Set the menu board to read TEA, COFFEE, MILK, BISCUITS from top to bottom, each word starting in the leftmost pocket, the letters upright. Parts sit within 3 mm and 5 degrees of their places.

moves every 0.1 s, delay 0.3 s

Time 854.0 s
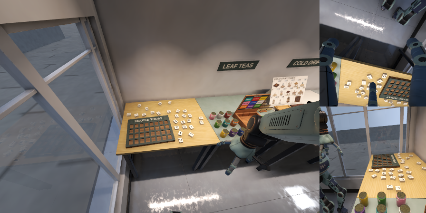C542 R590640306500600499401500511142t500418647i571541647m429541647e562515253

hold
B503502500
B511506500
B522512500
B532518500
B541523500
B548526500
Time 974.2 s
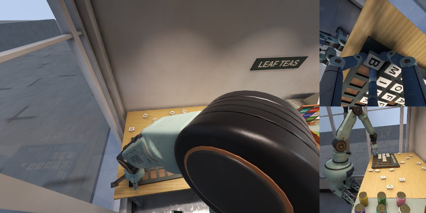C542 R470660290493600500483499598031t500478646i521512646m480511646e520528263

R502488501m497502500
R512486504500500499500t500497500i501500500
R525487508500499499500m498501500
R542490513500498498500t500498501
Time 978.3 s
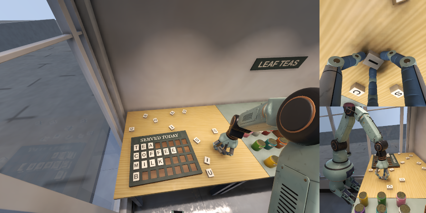C542 R597664330500600500465500594035t500475647i523512647m478513647e573535279

Rt500509496i488494494m512493494
hold
R500498500
R500488500i489494495
R498478499
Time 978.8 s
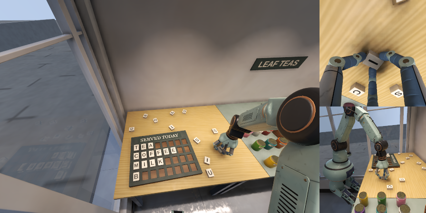C542 R597664330500600500465500594031t500477646i521511647m479511647e573535279

R489474496m512495495
R477476493500501500500
R461482488500502500500
R450489484500502500500
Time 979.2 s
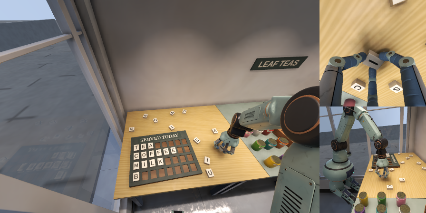C542 R596658330500600500465500594031t500477646i521511646m479511647e570531274

R444494482500503500500
R444497482
R444499482499502501500
R444499483500503501500
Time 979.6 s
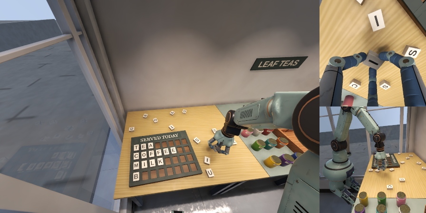C542 R578651324501600500468500595031t500477646i521511647m480511647e561523265

R443499482500503501500
R443500482500503501500
R444501482500503502500
R443501482500502503500
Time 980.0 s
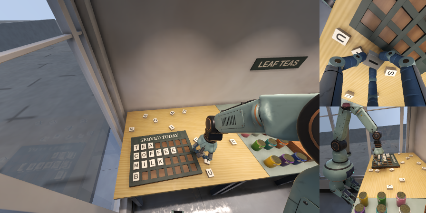C542 R553650316501600501472500596031t500477646i521511647m480511647e553520259

R444501483500502503500
R444501483501503503500
R444502482501503503500
R442502481501503503500
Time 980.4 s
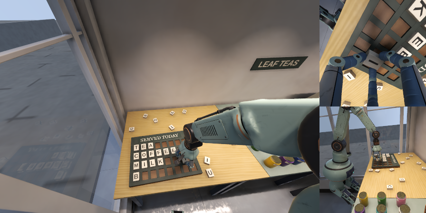C542 R528650308500600501476499597031t500477646i521511647m480512647e547518257

R443502483501502503500
R445503483501502503500
R451505485500502503500
R459507487500502503500
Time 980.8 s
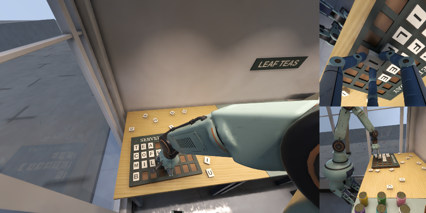C542 R503651300497600504480496598031t500477646i521511647m480512647e539519257

R472507492
R483506495
R492504498500500501500
hold
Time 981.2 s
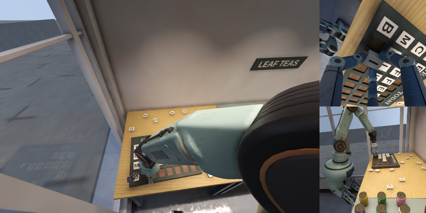C542 R484653293494600505483494598031t500477646i521511647m480512647e530522258

hold
hold
R501507500
R501513500499500500500
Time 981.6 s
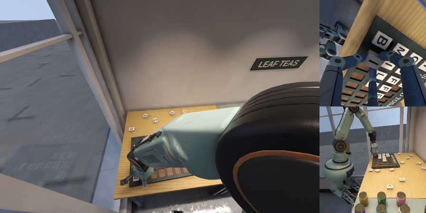C542 R481654292494600505483494598031t500477646i521511647m480512647e529523259

R501512500
R500507500
R501504499
R502503498
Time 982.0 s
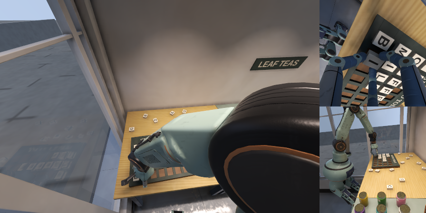C542 R481658292494600504483495598031t500477646i521511647m480512647e527524261

R501503499
R500502500
R500501500
hold
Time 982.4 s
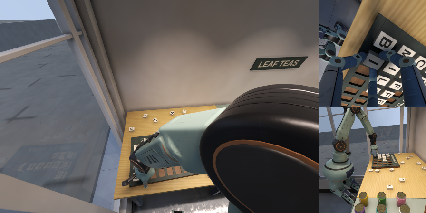C542 R481660292493600504483495598031t500477646i521511647m480511646e526525262

hold
R500501500500499500500t500504499i494497498m505497498
Rt500499500i500499500m501500500
R500501500500499500500t500498500i502501500m498501500
R500499500t500495500i503502500m497502500
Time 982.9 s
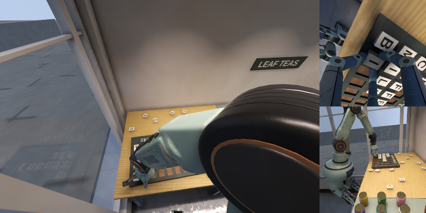C542 R481660292493600504483495598030t500477646i521511647m480512646e526525262

R500494500t500495500i503502500m496502500
R501488501t500497500i503502500
R510487506
R521488513500500499500t500499500m499501500
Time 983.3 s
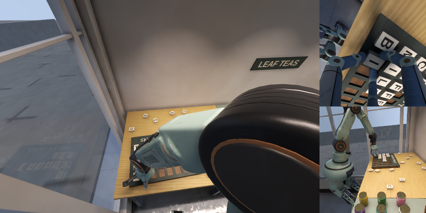C542 R482660292493600504482495598035t500475646i523512647m478513646e526525262

R536491522499501498500i500501500
R548493529498501497500
R552496532t500499501m499500500
R552498533499501497500
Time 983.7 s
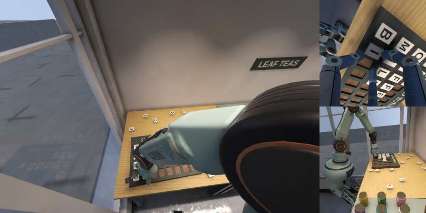C542 R488654296494600503482496598042t500472646i526514647m475514646e534522260

R552498532499501496500
R554499533499501496500
R554499533
R553499532
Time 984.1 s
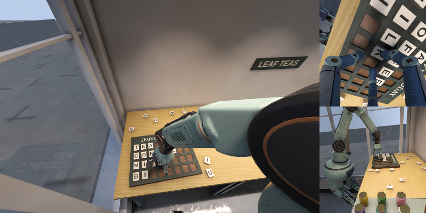C542 R507653308497600501483498599043t500471647i526515647m475515647e540522262

R553499532
R554500533500501499500
R553500533
R552501532501501499500
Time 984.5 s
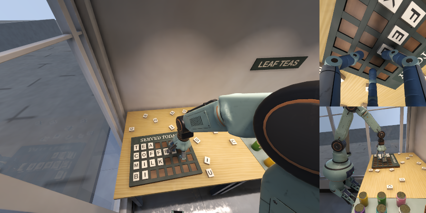C542 R531652322499600500484500599043t500470647i526515647m474515647e547524266

R552501531501501499500
R553501532
R552501532500501499500
R552501531
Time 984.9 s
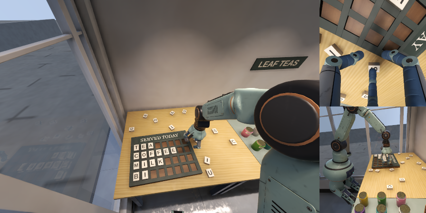C542 R557652338499600500485500599043t500470647i526515647m474515647e557530276

R553501532501501499500
R550502531
R546506528
R538510523
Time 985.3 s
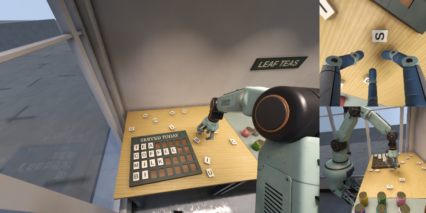C542 R580652352499600499486501599043t500470647i526515647m474515647e566540285

R525512516501501499500
R515512509
R507507504
hold
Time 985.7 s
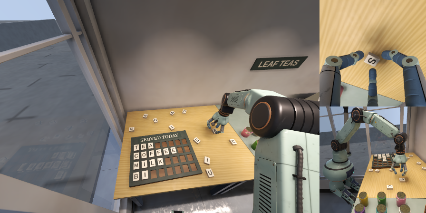C542 R598656364500600500487500599043t500470647i526515647m474515647e574551292

R499500500500500500500
hold
hold
R500509500
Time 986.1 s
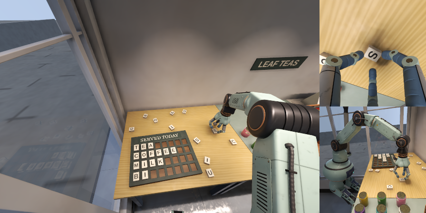C542 R601658366500600500488500599043t500470647i526515647m474515647e575553293

R500517500
R500516501
R500511501
R500506500
